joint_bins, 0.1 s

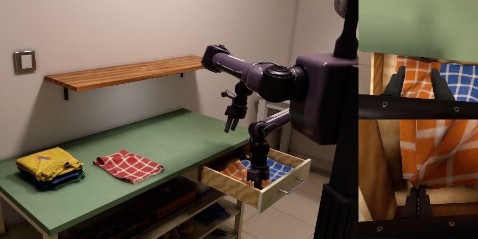R joints 62 -15 -114 68 -67 -13 142, 284 123 687, -11 -3 -99, 54 -84 -4, 2. L joints 99 25 -114 88 -75 -4 5, 544 164 891, 15 18 -97, 54 -84 -7, 43. Torso joints 728. Base. Camera -951 828 1492, 91 -25 -33, -25 -97 4

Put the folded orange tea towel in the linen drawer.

128 128 128 128 128 128 128 1 128 128 128 128 128 128 128 100 128 128 128 128
